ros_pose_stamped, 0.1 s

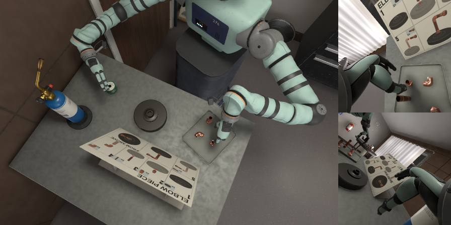R 575 -172 165, 22 53 -82, 33 75 57, 81, tips 13 -10 103, 18 89 104, 3 90 105. L 424 319 144, 2 -14 -99, -78 -62 7, 30, tips 13 -9 105, 13 -67 105, 5 -37 63. Base. Camera 689 314 979, -23 -22 -95, -68 74 -1
right_pose: {position: {x: 0.5754, y: -0.1724, z: 0.1650}, orientation: {x: 0.194, y: 0.934, z: 0.294, w: 0.055}}
right_gripper: {position: 0.0806}
right_thumb: {thumb_x: 0.0127, thumb_y: -0.0104, thumb_z: 0.1033}
right_index: {index_x: 0.0178, index_y: 0.0891, index_z: 0.1042}
right_middle: {middle_x: 0.0034, middle_y: 0.0897, middle_z: 0.1052}
left_pose: {position: {x: 0.4236, y: 0.3192, z: 0.1436}, orientation: {x: 0.899, y: -0.433, z: 0.038, w: 0.059}}
left_gripper: {position: 0.0299}
left_thumb: {thumb_x: 0.0129, thumb_y: -0.0095, thumb_z: 0.1046}
left_index: {index_x: 0.0132, index_y: -0.0672, index_z: 0.1053}
left_middle: {middle_x: 0.0054, middle_y: -0.0367, middle_z: 0.0628}
base: {forward: 0.0000, left: 0.0000, turn_left: 0.000}

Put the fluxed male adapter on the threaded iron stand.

right_pose: {position: {x: 0.5756, y: -0.1724, z: 0.1649}, orientation: {x: 0.194, y: 0.934, z: 0.294, w: 0.054}}
right_thumb: {thumb_x: 0.0126, thumb_y: -0.0103, thumb_z: 0.1033}
right_index: {index_x: 0.0178, index_y: 0.0890, index_z: 0.1043}
right_middle: {middle_x: 0.0034, middle_y: 0.0896, middle_z: 0.1053}
left_pose: {position: {x: 0.4217, y: 0.3303, z: 0.1259}, orientation: {x: 0.908, y: -0.418, z: 0.011, w: 0.018}}
left_gripper: {position: 0.0265}
left_thumb: {thumb_x: 0.0119, thumb_y: -0.0095, thumb_z: 0.1046}
left_index: {index_x: 0.0132, index_y: -0.0662, index_z: 0.1053}
left_middle: {middle_x: 0.0054, middle_y: -0.0367, middle_z: 0.0618}
base: {forward: 0.0003, left: 0.0001, turn_left: 0.000}
